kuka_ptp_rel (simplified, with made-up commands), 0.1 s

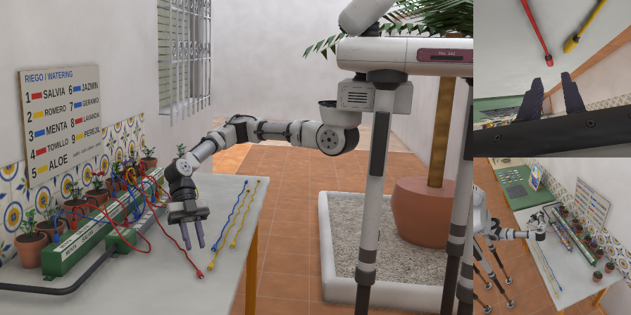R joints 20 88 -102 104 125 -53 116, 556 368 70, -46 51 -72, -76 -65 2, 26. Torso joints 645. Base. Camera 89 1435 592, 31 -92 -23, -95 -32 2

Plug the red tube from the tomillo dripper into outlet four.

PTP_REL {A1 0.09, A2 -0.06, A3 -0.21, A4 0.24, A5 -0.31, A6 0.58, A7 0.43}
